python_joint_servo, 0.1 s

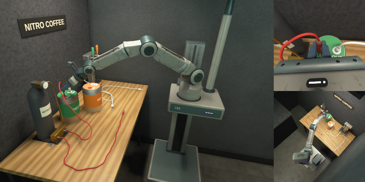R joints 57 54 -19 66 3 13 16, 343 -767 246, 12 -75 -65, -99 -16 0, 14. Torso joints 559. Base. Camera 1192 -129 738, -87 -19 -45, -23 97 4
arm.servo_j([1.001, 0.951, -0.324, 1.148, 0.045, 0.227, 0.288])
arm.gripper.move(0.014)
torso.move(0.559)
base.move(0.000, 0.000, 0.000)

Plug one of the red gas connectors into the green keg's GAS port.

arm.servo_j([1.001, 0.957, -0.324, 1.151, 0.047, 0.217, 0.289])
arm.gripper.move(0.000)
